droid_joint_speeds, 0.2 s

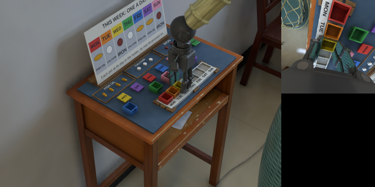R joints 152 7 27 120 -28 -41 -50, 595 -52 843, 0 0 -100, 100 6 0, 39. Torso joints 424. Camera -178 977 1929, 51 -55 -66, -74 -68 -1

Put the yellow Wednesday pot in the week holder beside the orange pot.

[-0.01, 0.01, 0.00, 0.00, 0.00, 0.01, 0.00, 0.55, 0.000]
